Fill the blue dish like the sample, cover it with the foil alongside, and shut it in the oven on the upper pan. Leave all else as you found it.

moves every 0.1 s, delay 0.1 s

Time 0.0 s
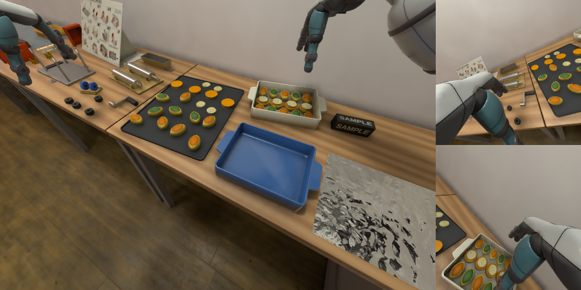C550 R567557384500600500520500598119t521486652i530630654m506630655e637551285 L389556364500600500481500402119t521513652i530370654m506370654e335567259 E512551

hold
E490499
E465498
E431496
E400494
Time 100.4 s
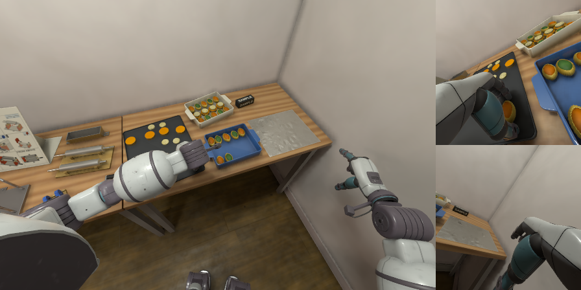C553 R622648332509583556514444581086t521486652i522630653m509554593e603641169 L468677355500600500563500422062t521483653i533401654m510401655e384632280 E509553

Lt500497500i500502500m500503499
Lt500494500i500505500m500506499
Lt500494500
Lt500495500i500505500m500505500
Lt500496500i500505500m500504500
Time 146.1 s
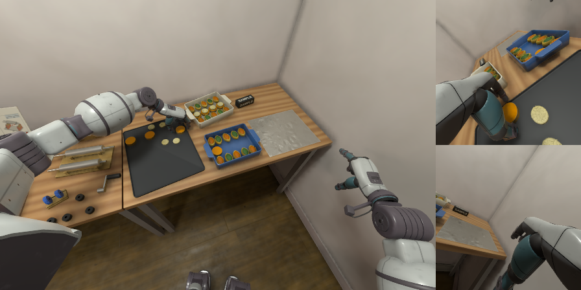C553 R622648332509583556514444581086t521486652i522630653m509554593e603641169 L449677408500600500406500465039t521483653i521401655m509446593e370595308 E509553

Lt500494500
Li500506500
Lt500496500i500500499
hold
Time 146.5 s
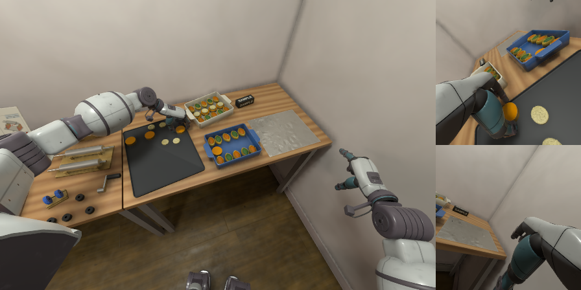C553 R622648332509583556514444581086t521486652i522630653m509554593e603641169 L449677408500600500406500465031t521477653i521405655m509446592e370595308 E509553

Lt500496500i500499500
Lt500496500
Lt500496500
Lt500496500
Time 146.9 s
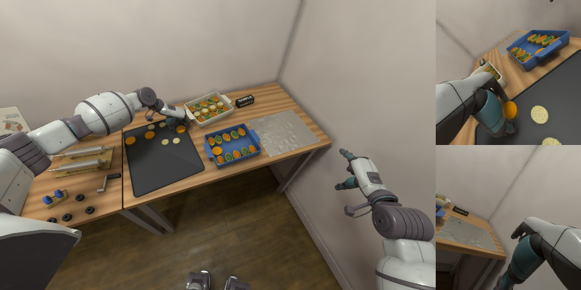C553 R622648332509583556514444581086t521486652i522630653m509554593e603641169 L449677408500600500406500465027t521472653i521403655m509446593e370595308 E509553

Lt500500499
Lt500498499i500504499m500500499
L500498500t500497499i501506499m500500496
L500488500
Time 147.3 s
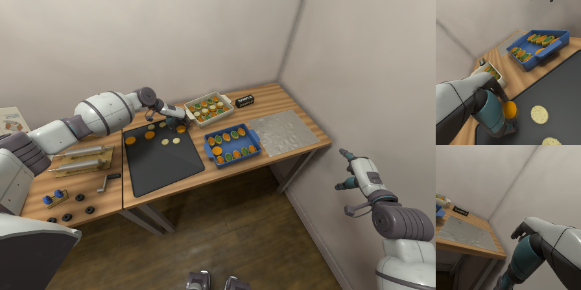C553 R622648332509583556514444581086t521486652i522630653m509554593e603641169 L449677408500600500406500465026t522471653i521405654m509446591e370595308 E509553

L501475500t500496500i500504500m500500496e493487501
L504463499i500503500m500500496e491482502
L510460496m500500496e492484502
L525468492500500499500t500495499i500504500m500500497e497491503
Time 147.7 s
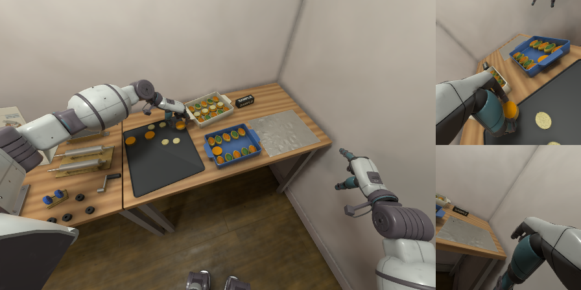C553 R622647332509583556514444581086t521486652i522630653m509554593e603641169 L450666408500600500406500465026t522471653i521405654m509446586e368590308 E509553

L540481488500500498500e503498505
L550492485501500497500e509504507
L553497485501500497500
L553499484501499497500
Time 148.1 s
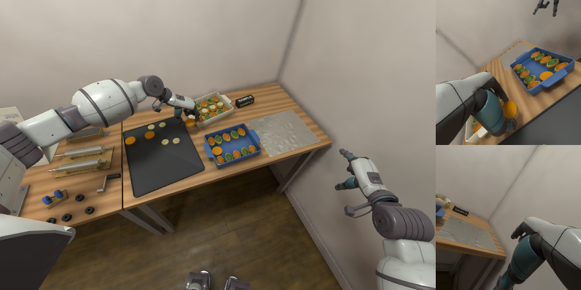C553 R622647332509583556514444581086t521486652i522630653m509554593e603641169 L467658403503600501407503465025t521470653i521404655m509446584e369588310 E509553

L553500483501499497500
L552501483501500497500
L553500484501500497500e520510511
L554500484501500497500e522510512
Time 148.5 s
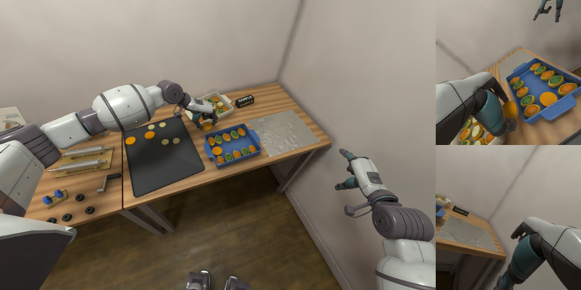C553 R622647332509583556514444581086t521486652i522630653m509554593e603641169 L489659397507600503407507464025t521470653i521404655m509446584e376593314 E509553

L553499485501499497500e523512511
L553501484501499497500e525515510
L552502484501499497500e527515510
L551504484501500497500
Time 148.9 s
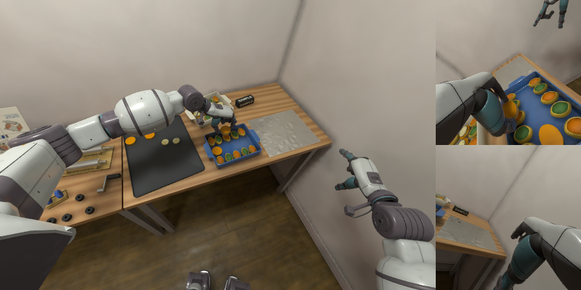C553 R622648332509583556514444581086t521486652i522630653m509554593e603641169 L512659390510599504408511463025t521470653i521404655m509446584e385598319 E509553

L546509486502500497500
L536511489
L524509493
L512505496
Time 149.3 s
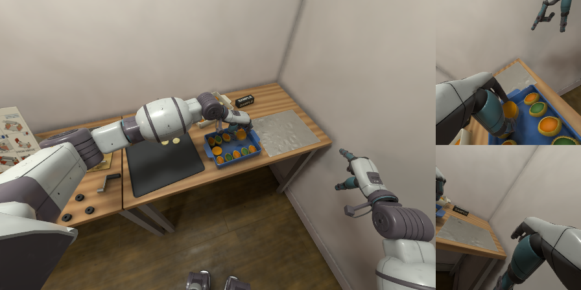C553 R621648332509583556514444582086t521486652i522630653m509554593e602641169 L529662385513599505408514463025t521470653i521404655m509446584e397605322 E509553

L504502498500500499500
hold
hold
L498510501
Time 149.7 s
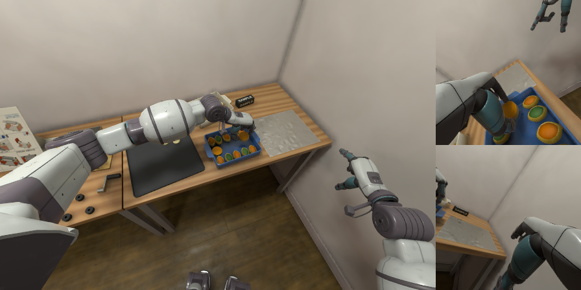C553 R622647332509583556514444581086t521486652i522630653m509554593e603641169 L532663384514599506408515463025t521470653i521404655m509446584e399607322 E509553

L497519502
L497524501
L498520502
L500518500
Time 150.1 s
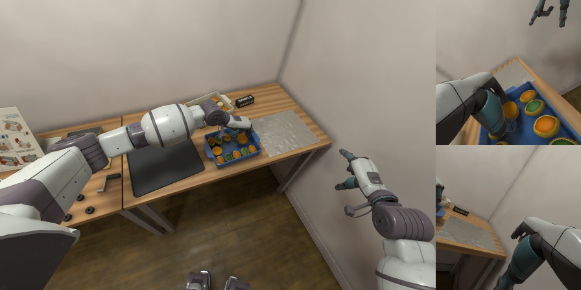C553 R622648332509583556514444581086t521486652i522630653m509554593e603641169 L531670385514599505408515463025t521470653i521404655m509446584e400609320 E509553

L500515500
L501508500
hold
L500500500
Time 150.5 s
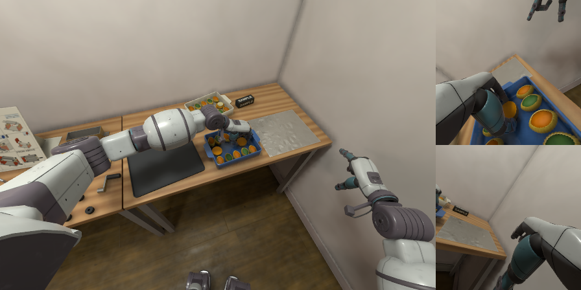C553 R622647332509583556514444581086t521486652i522630653m509554593e603641169 L531675385514599505408515463025t521470653i521404655m509446584e401611319 E509553

hold
Lt500497500m500500499
Lt500499500i500501500
Lt500501500i500499500m500500501
Lm500500501
Lt500501500i500499500
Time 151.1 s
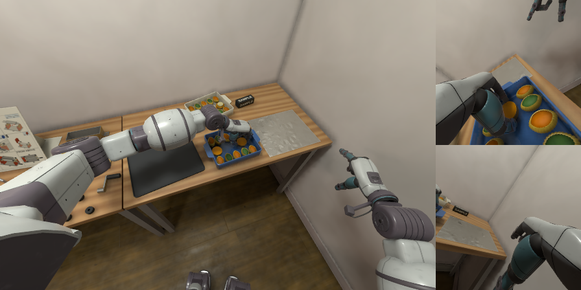C553 R622648332509583556514444581086t521486652i522630653m509554593e603641169 L531675385514599505408515463026t521471653i521404655m509446583e401611319 E509553

Lt500501500i500499500
Lt500502500i500498500
Lt500504500m500500502
L500500500500500499500t500506500i500501500m500500505
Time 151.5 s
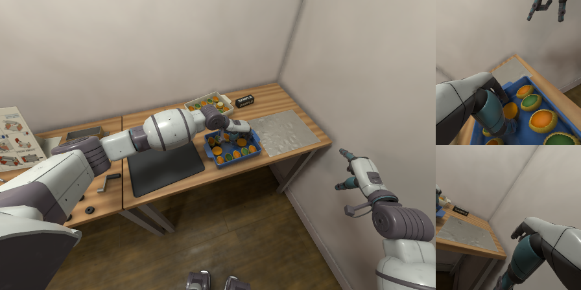C553 R622648332509583556514444581086t521486652i522630653m509554593e603641169 L531675385514599506408515463028t521473653i521402655m509446584e401611319 E509553

L498498499503500493500m500500506
L496496499505500487500i500503500m500500505e481505485
L496496498506500484500m500500504e480506483
L498495499507500483500e483505484
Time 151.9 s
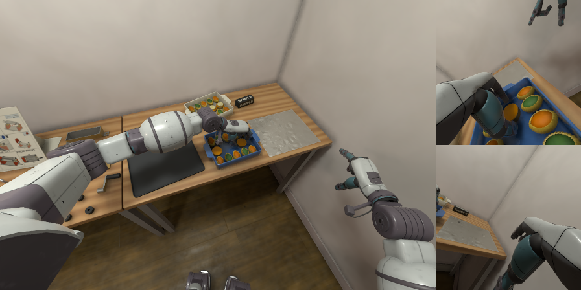C553 R621648332509583556514444581086t521486652i522630653m509554593e603641169 L530674385523597509410524464033t521478653i521403655m509446590e397612316 E509553

L502497499507500483500
L504497502507500483500
L506499502506500484500e499517484
L506499503506500485500
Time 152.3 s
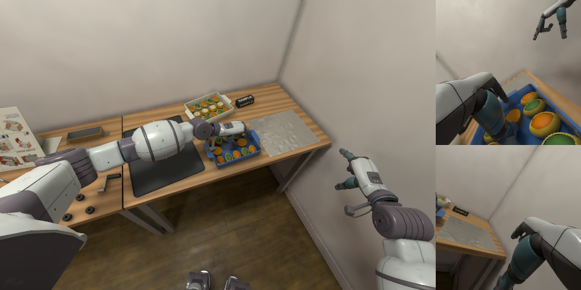C553 R622648332509583556514444581086t521486652i522630653m509554593e603641169 L532672385545588518419548467033t521479653i521404655m509446593e392614311 E509553

L506500502504500489500
L505498503503499494500
L504491502
L502482500
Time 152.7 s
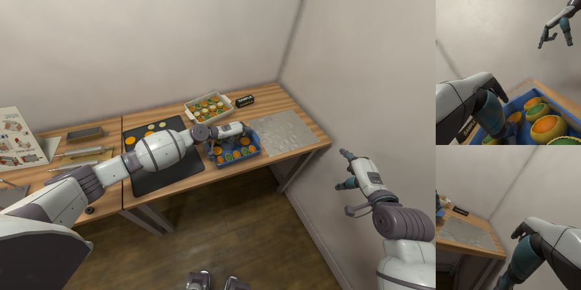C553 R622647332509583556514444581086t521486652i522630653m509554593e603641169 L534671387557579523427562471033t521479653i521404655m509446593e395626302 E509553

L494471501499499501500
L483467501498498502500
L468473502497497504500
L455487502495495505500
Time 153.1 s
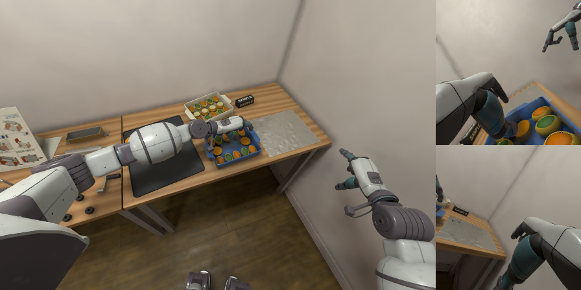C553 R621647332509583556514444581086t521486652i522630653m509554593e603641169 L532661387556579524427561469033t521479653i521404655m509446593e388614308 E509553

L446497502494494506500
L444500502494493506500
L444499504495493507500
L445501504494493507500
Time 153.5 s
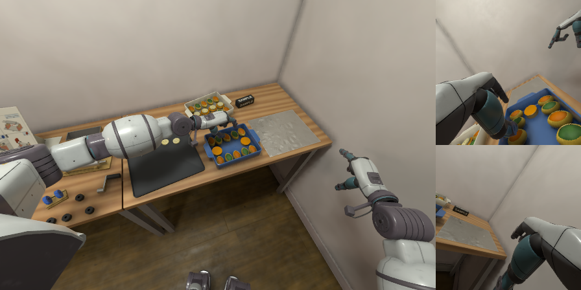C553 R622647332509583556514444581086t521486652i522630653m509554593e603641169 L510657388547585523426552458033t521479653i521404655m509446593e373603305 E509553

L445500504494494507500
L444500504495494507500
L444501504495493507500
L444501503494493507500
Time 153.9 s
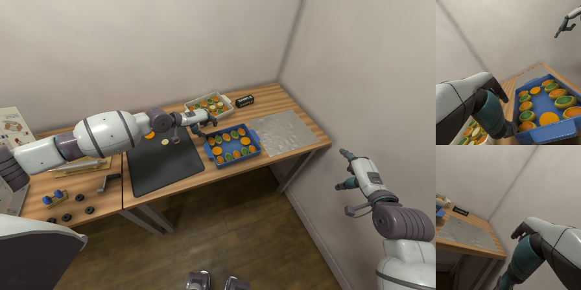C553 R621647332509583556514444581086t521486652i522630653m509554593e603641169 L486657389537591520426541448033t521479653i521404655m509446593e361594297 E509553

L445500504494493507500
L444500504495493507500
L444501504495493507500
L444500504494493507500
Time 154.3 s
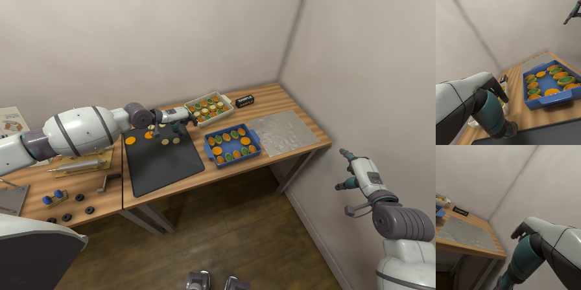C553 R621647332509583556514444581086t521486652i522630653m509554593e603641169 L459658391524596515429528436033t521479653i521404655m509446593e349583288 E509553

L445500505494493507500
L445501505495494507500e487478489
L444502504495493507500
L444503504495493507500
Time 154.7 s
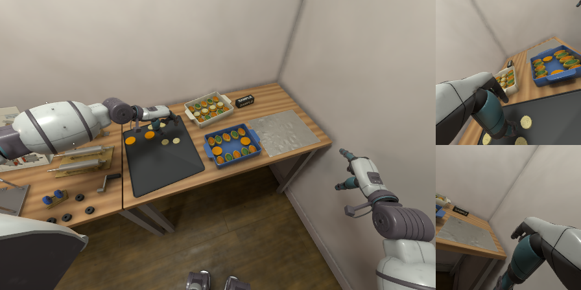C553 R622647332509583556514444581086t521486652i522630653m509554593e603641169 L439659392515598510432518428033t521479653i521404655m509446593e345577284 E509553

L446510504494493507500
L450515505494493507500
L458518504495494506500
L470517502497496505500
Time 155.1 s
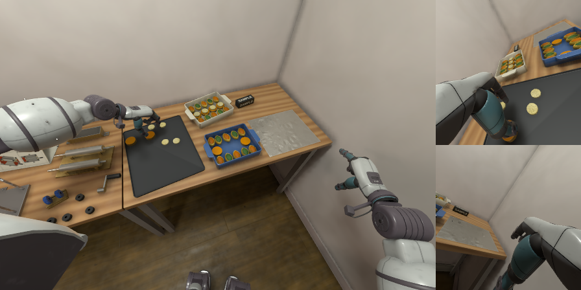C553 R622648332509583556514444581086t521486652i522630653m509554593e603641169 L416662394505600503439506421033t521479653i521404655m509446593e342572280 E509553

L482512501498498504500
L493505501499499502500
hold
hold
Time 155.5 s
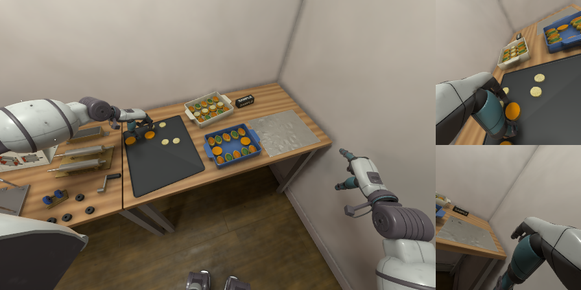C553 R622647332509583556514444581086t521486652i522630653m509554593e603641169 L406667394500600500442500418033t521479653i521404655m509446593e342572280 E509553

hold
L504504504t500504500i500497500
L507508508t500505500i500496500
L508512509
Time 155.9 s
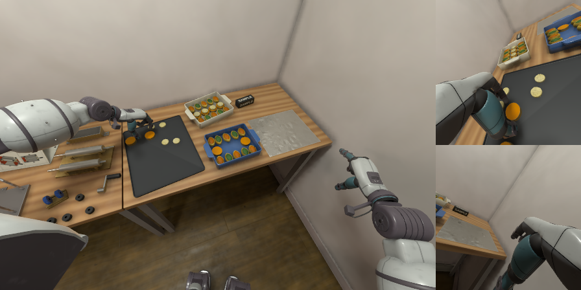C553 R622647332509583556514444581086t521486652i522630653m509554593e603641169 L408668395500600500442500418036t521480653i521403655m509446593e343574282 E509553

L506512507
L502513503
L500513501
L500513500e502502503
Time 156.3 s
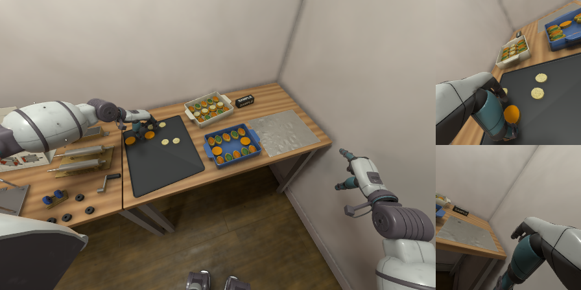C553 R621648332509583556514444581086t521486652i522630653m509554593e603641169 L409673397500600500442500418039t521483653i521401655m509446593e345577283 E509553

L500511500
L500506500
hold
hold
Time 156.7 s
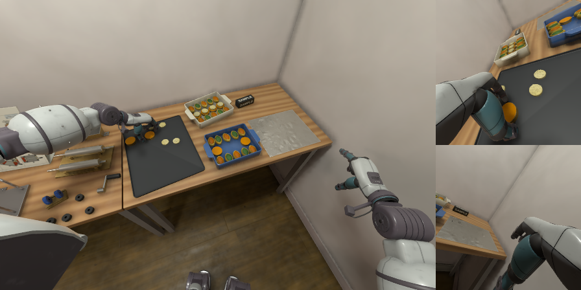C553 R621647332509583556514444581086t521486652i522630653m509554593e603641169 L409677397500600500442500418040t521483653i521401655m509446593e346578284 E509553

hold
Lt500495500i500504500
Lt500494500i500505500
Lt500494500i500505500
Lt501496500i501506500
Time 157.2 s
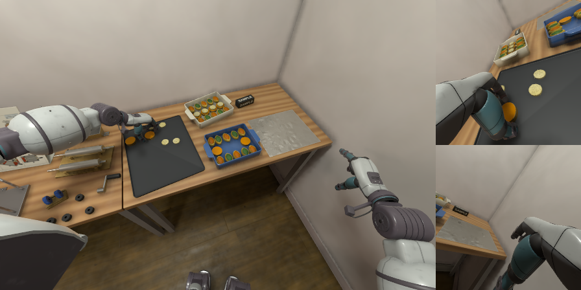C553 R622647332509583556514444581086t521486652i522630653m509554593e603641169 L409677397500600500442500418034t521480653i521404655m509446593e346578284 E509553

Lt501497500i501506500
Lt500497500i501506500
Lt500501500i500501500
Lt500497499i500504499m500500499
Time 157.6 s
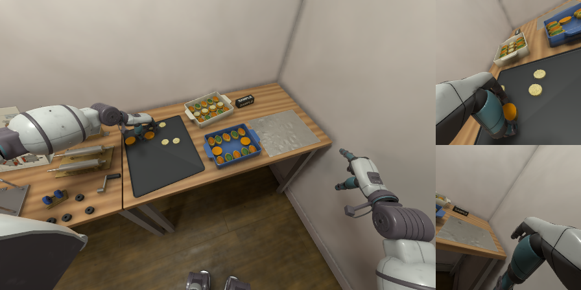C553 R622647332509583556514444581086t521486652i522630653m509554593e603641169 L409677397500600500442500418028t522476653i522409655m509446593e346578284 E509553

Lt500496499i500505499m500500496
Lt500494499
L500494500m500500496
L500483500m500500496
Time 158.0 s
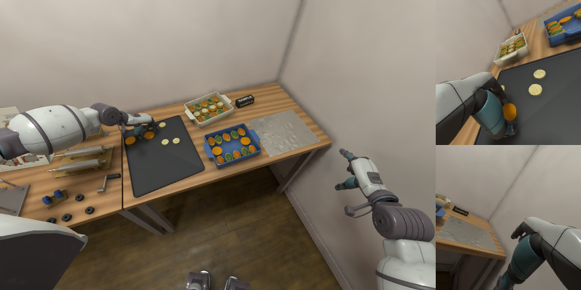C553 R622647332509583556514444581086t521486652i522630653m509554593e603641169 L409677397500600500442500418028t521476653i522410655m509446589e346578284 E509553

L501470500m500500496
L505461499500498500500m500500496
L516462497500495500500
L532472494500491500500
